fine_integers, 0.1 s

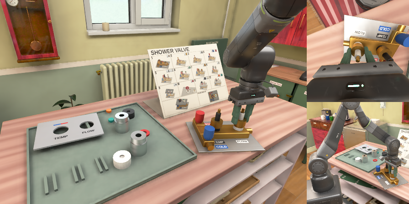R 540 -57 71, 0 0 -100, -33 94 0, 39. Base. Camera -36 252 418, 89 1 -45, 3 -100 3
54021,-5661,7114,5238,-30955,17,3924,0,0,0

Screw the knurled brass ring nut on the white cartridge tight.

53976,-5626,7371,3650,-31168,6,5424,-10,-4,1
